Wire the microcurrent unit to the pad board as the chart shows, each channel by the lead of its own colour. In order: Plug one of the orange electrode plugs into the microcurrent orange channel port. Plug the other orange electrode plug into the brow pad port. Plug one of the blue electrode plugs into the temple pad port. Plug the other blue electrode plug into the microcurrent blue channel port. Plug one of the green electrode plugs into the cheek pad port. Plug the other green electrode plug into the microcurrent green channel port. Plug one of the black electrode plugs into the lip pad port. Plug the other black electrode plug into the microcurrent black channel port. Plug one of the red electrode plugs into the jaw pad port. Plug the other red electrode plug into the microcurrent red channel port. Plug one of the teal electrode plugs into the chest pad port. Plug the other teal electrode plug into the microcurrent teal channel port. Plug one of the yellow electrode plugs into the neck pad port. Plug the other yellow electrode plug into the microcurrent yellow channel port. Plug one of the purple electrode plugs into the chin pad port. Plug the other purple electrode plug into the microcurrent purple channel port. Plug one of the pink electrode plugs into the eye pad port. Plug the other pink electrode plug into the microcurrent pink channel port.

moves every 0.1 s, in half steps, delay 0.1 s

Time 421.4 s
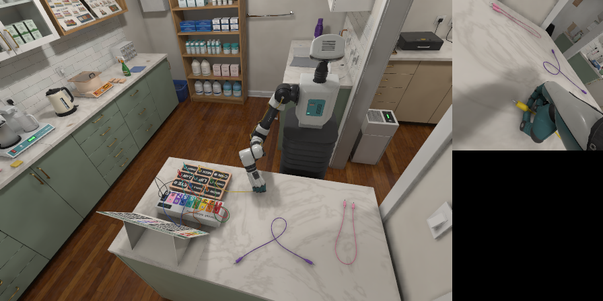C542 R525754438500600500549500413000t518535607i519557608m506543574r490540566l478539559e534733529

Rt500500498i500497498
Rt501506496i501493496m500500497r500500497l501500498
Rt501510494i502490494
R502498499t501510495m500500497r500500497l501501497
R502500499t501510495i502490495m500500497r500500497
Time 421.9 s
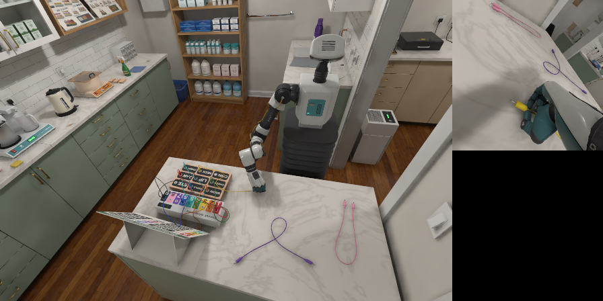C542 R525755438500600500549500413000t518538605i519553606m506543571r490540563l479540556e534733529

Rt501508497i501493497m500500497r500500497l500500498
R503502501t501504499i501496499m500500497r500500497l500500498
Rt501505498i501495498m500500497r500500497l500500498
R503502501t501507497i501494497m500500497l500501498
Rt501509496i501492496m500500497r500501497l500501498
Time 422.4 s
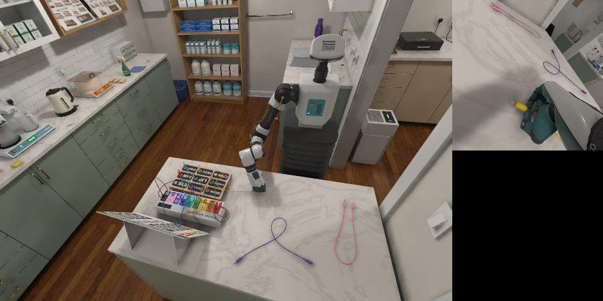C542 R525755438500600500549500413000t518537605i519553607m506544566r490540559l479540553e534733529

Rt501510495m500500497l500501498
Rt502511495i502490495m500501498l500501498
Rt502512494r499501499
R502496499m500501499
R503480501i502490494r500502499
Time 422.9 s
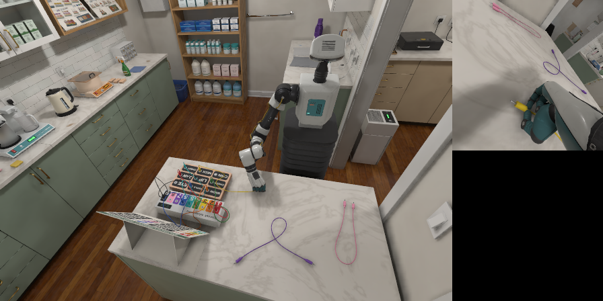C542 R525754438500600500549500413000t517538605i519553607m506545563r490541556l478542551e534733529

R500460500
R488432491496502505500t501509496i501491495
R471414477492506511500t501505498i501495498
R453406464487510518500r499501500
R442408457485512522500
